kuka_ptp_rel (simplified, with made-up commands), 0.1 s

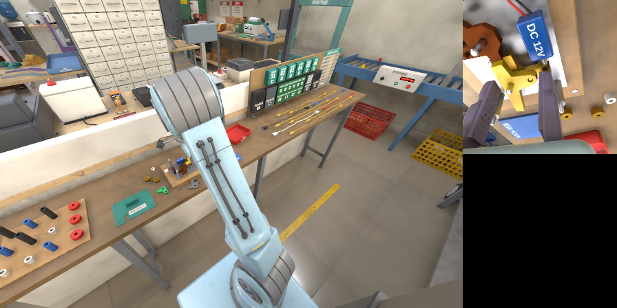R joints -13 27 -23 103 -5 62 62, 545 -33 49, 0 -1 -100, 100 -7 0, 43. Torso joints 367. Base. Camera 7 135 541, 60 -44 -67, -59 -81 0

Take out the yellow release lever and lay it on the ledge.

; hold
